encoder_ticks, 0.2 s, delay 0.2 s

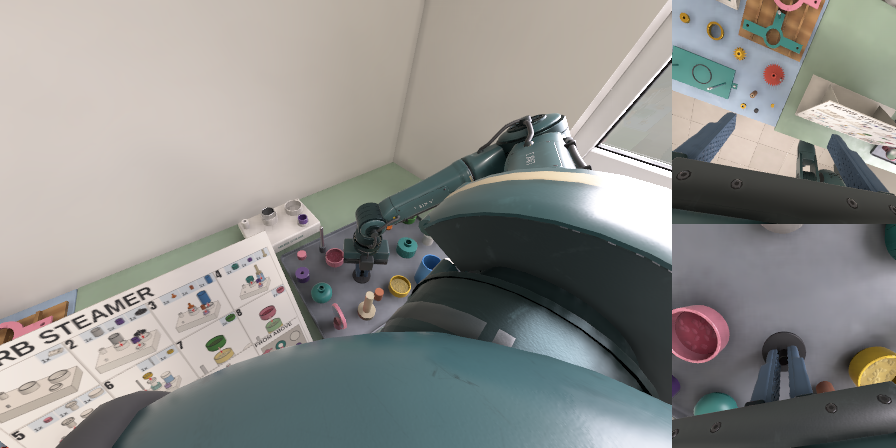R joints 80 79 -121 122 -117 57 -83, 293 -346 25, 1 0 -100, -71 -71 -1, 11. L joints -25 130 36 88 126 -95 21, 438 367 434, 0 0 -100, 0 -100 0, 110. Torso joints 448. Base. Head -43 46. Camera 88 -55 577, 51 -48 -72, -68 -73 0
2963,2949,667,3441,719,2700,1099,11,1762,3529,2460,3051,3478,969,2287,110,448,0,0,2048,1560,2568

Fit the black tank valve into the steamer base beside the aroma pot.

3022,2973,721,3400,830,2765,986,9,1761,3529,2460,3051,3478,969,2287,110,448,0,0,2048,1560,2568
